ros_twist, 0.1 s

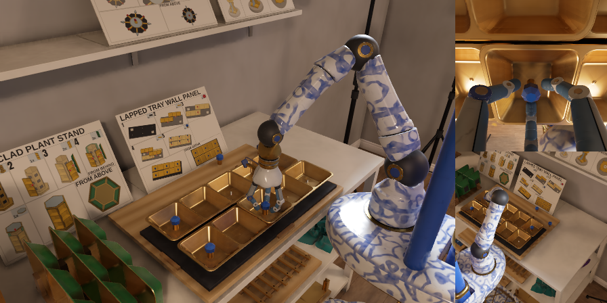R 368 218 81, 0 0 -100, -49 -87 0, 38, tips 0 -27 146, 23 13 147, -24 14 147. Base. Camera -181 977 810, 59 -63 -50, -72 -69 1

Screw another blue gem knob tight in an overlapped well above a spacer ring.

twist: {linear: {x: -0.006, y: -0.002, z: -0.001}, angular: {x: 0.04, y: -0.02, z: -0.04}}
gripper: {position: 0.036}
thumb: {thumb_x: 0.000, thumb_y: 0.025, thumb_z: 0.000}
index: {index_x: -0.015, index_y: -0.011, index_z: 0.004}
middle: {middle_x: 0.024, middle_y: -0.015, middle_z: 0.000}
cmd_vel: {linear: {x: 0.000, y: 0.000}, angular: {z: 0.00}}
